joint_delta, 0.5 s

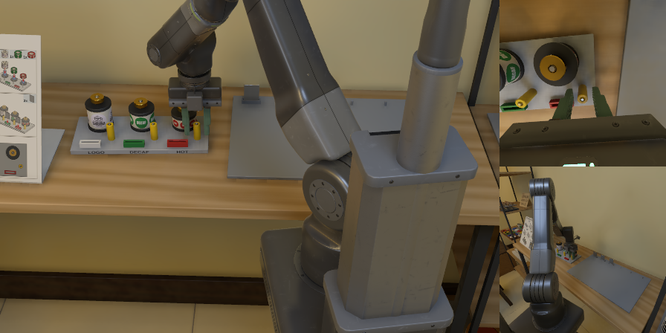R joints -34 46 91 0 43 41, 500 219 40, 0 0 -100, -11 -99 0, 32. Torso joints 442. Base. Camera -807 298 975, 77 -12 -62, -14 -99 1

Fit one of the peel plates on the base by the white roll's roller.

R506465490500544494500 B500500500
